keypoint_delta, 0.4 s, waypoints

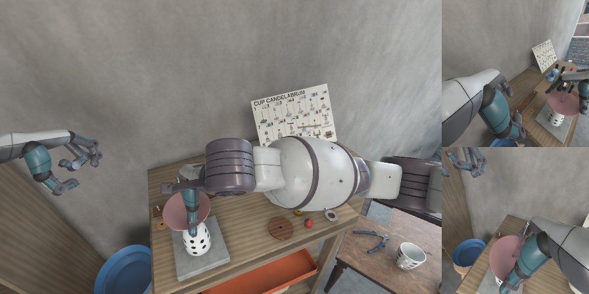R -129 428 330, -30 95 -8, -31 -1 95, 86, tips 22 -14 152, 22 129 153, 9 56 79. L -351 306 342, 41 91 -8, -20 1 -98, 29, tips 24 -24 133, 24 -92 135, 9 -54 93. Camera 652, -6 59 80, 100 10 0

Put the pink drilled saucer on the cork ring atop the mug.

R501550500494500514504500485t499513503i500489503m500500500 L500500499499500497501500505t500500500i500500500m500500500
